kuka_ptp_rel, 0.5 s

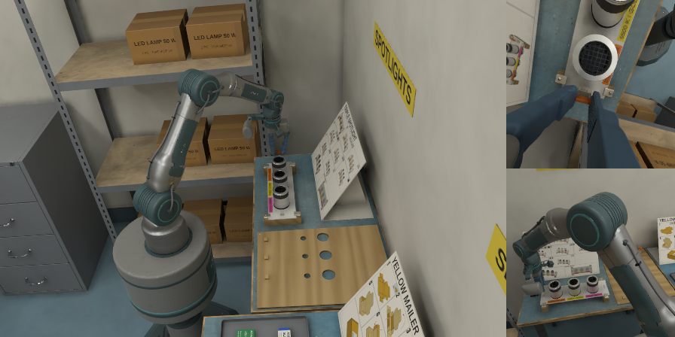R joints -43 33 93 0 55 -43, 457 392 101, -1 -1 -100, -100 7 1, 23. Torso joints 101. Base. Camera 389 -1159 1183, -2 80 -60, 99 -5 -10

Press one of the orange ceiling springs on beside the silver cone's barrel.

PTP_REL {A1 0.17, A2 1.27, A3 0.80, A4 0.61, A5 -2.05, A6 -0.54}
GRIP(0.0)
